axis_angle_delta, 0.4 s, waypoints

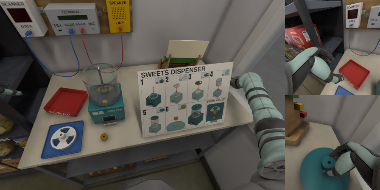R 514 -667 27, 30 32 -90, 73 -68 0, 32, tips 12 15 104, 17 60 105, 4 59 105. L 497 240 287, 40 -40 -82, -70 -71 0, 46, tips 13 -10 105, 18 -68 105, 3 -69 105. Base. Head -19 42. Camera 135 -28 568, 61 -24 -75, -32 -95 4

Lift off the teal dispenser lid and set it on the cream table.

right position: 0.0 0.0 0.0; rotation: 0.97 0.23 0.00 0.1; gripper: 4.4; thumb: 0.0 -0.8 0.0; index: 0.0 0.8 0.0; middle: 0.0 0.9 0.0
left position: 0.0 0.0 0.0; thumb: 0.0 -0.1 -0.1; index: 0.0 -0.1 0.0; middle: 0.0 0.0 0.0
base: 0.0 0.0 0.0
head: 0.2 0.0
